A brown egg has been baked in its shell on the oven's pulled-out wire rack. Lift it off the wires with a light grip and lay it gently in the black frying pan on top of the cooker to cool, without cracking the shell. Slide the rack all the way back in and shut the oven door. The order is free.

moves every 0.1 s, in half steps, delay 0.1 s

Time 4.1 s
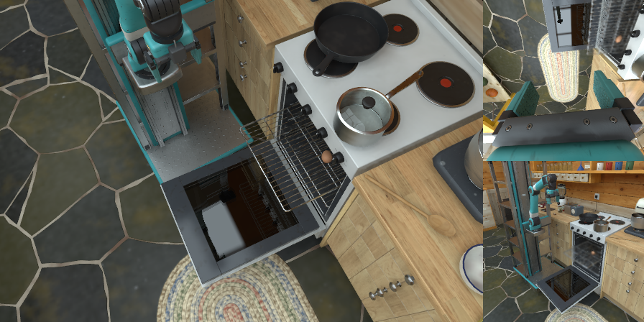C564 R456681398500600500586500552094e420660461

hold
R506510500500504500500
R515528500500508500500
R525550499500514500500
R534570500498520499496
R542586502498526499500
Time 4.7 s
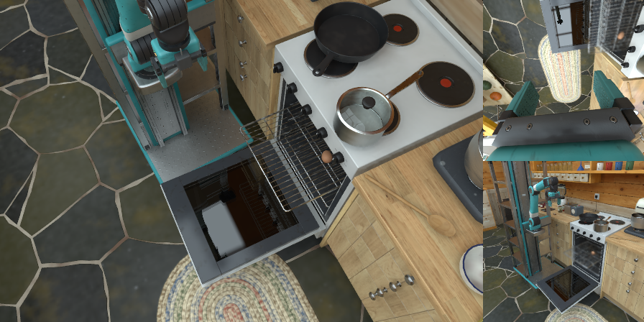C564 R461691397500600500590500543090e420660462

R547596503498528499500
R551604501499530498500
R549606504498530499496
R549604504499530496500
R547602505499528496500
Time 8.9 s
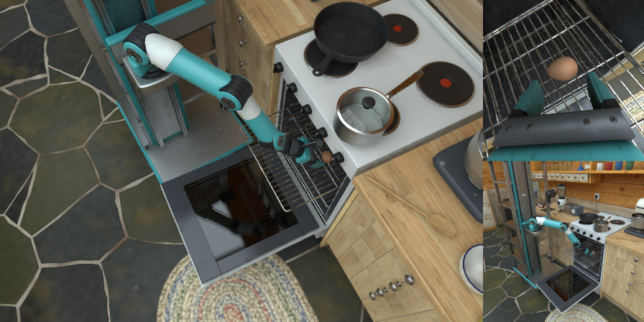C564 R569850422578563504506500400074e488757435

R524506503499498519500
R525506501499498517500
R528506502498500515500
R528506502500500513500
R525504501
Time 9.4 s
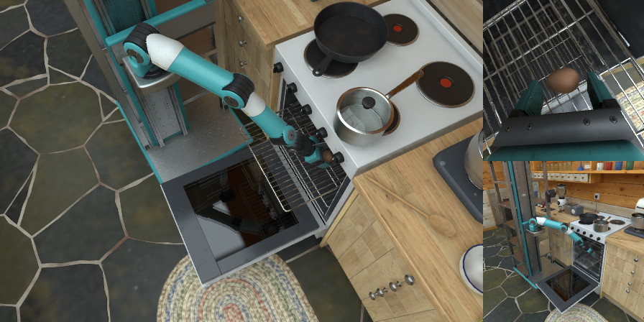C564 R576852423567574504506500400074e489764440

R521502502499500502500
hold
hold
hold
R502500499500500500497
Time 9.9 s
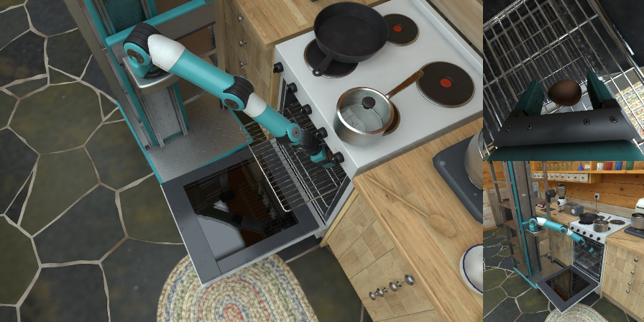C564 R580852423565576504506500400074e488768441

R502500499500500500496
hold
R500500500500500500497
hold
R498500501500500500497
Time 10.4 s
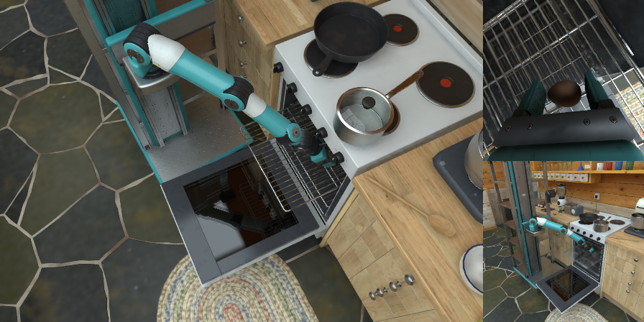C564 R580853423565576504506500400067e488769441

hold
R500500500500500500497
hold
R500500500500500500497
hold
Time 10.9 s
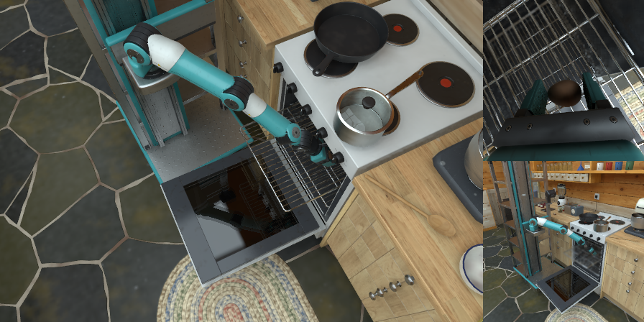C564 R580853423565576504506500400058e488769441

R500500500500500500497
hold
hold
R499498498
R495496497
R493490496
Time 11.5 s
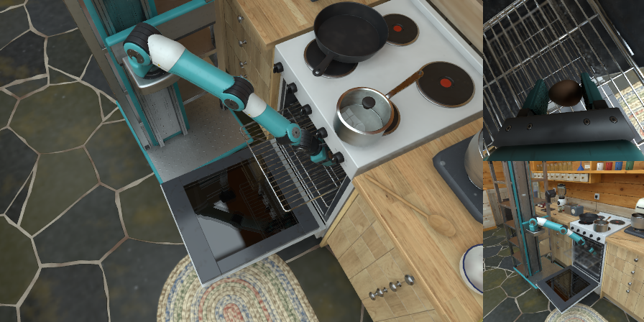C564 R579852423565576504506500400056e488768441

R491488497
R491490497
R495494497
hold
R500498500
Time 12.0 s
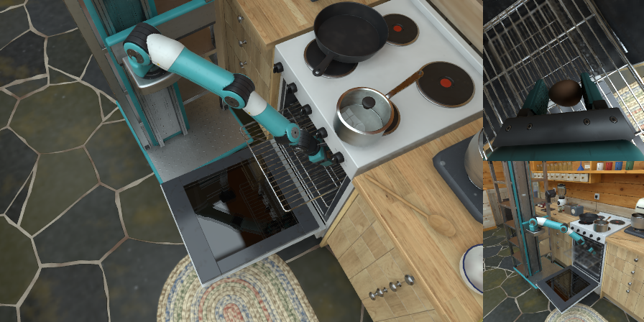C564 R578850422565576504506500400056e489763440

hold
hold
R480502498505500503500
R458504494507498504500
R434502489512496505500
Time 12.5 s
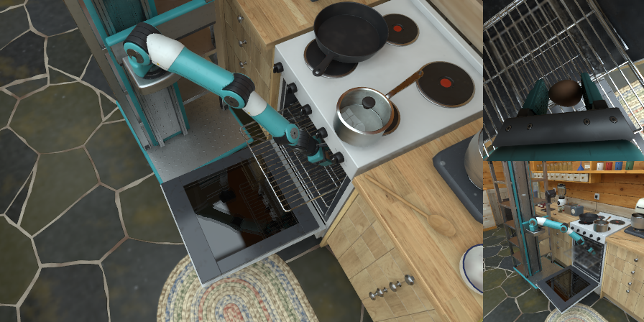C564 R574851421564576507507503400056e489760437

R419496489514494504500
R412482491514494504500
R409468496513492502500
R411448502513490502500
R414432507511490501500
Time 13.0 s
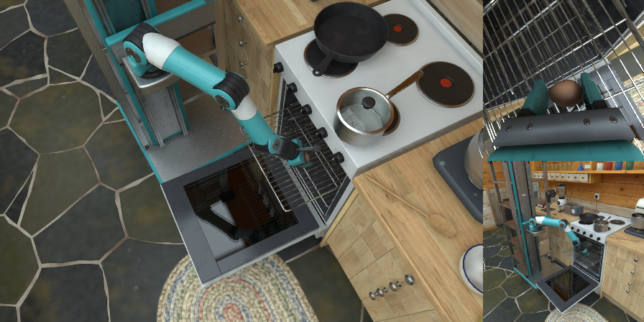C564 R551845420561577519513515402056e483742426

R421416515508488500500
R431412521506488500500
R440400524504488501500
R450398530502486501500
R458394534502486499500
